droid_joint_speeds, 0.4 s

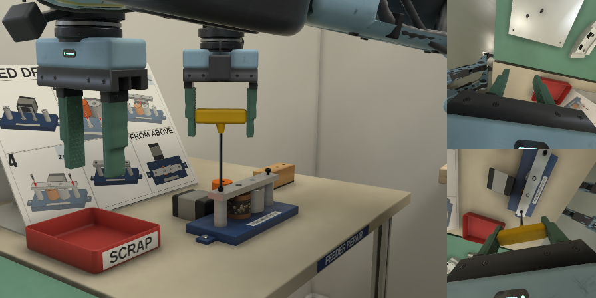R joints 135 -5 -107 73 117 -80 132, 481 88 173, 0 0 -100, -87 -50 0, 79. L joints 132 72 -99 111 -81 96 -55, 439 390 181, 1 0 -100, 100 -6 1, 50. Torso joints 435. Base. Camera 55 748 289, 53 -83 -19, -84 -54 0

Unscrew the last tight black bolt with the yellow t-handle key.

[0.01, -0.01, -0.05, 0.01, 0.03, 0.05, 0.53, 0.37, 0.00, 0.00, 0.00, 0.00, 0.00, 0.00, 0.00, 0.54, 0.001, 0.000, 0.000, 0.000]
